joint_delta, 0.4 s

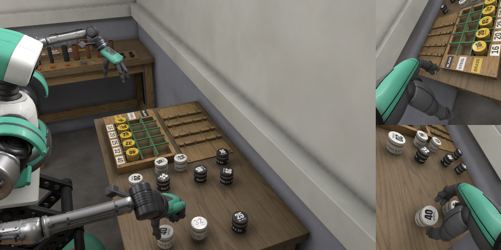R joints 64 104 -59 107 124 -58 -50, 418 -426 945, 0 0 -100, 70 71 0, 57, tips 15 11 125, 24 82 126, 6 82 126, -10 40 66, -22 39 59. L joints 51 103 -30 108 124 -68 -36, 426 392 1041, -2 0 -100, -71 70 1, 93, tips 15 7 124, 24 -101 126, 7 -101 125, -10 -40 66, -21 -39 60. Torso joints 211. Base. Camera 280 -1004 1642, 29 80 -54, 94 -34 -1

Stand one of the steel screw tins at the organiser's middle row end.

R488492484499494521494494t500504500i500496500m500496500r500500499l500500500 L500499501500499500500500t500500500i500500500m500499499r500500500l500500500 B500500500
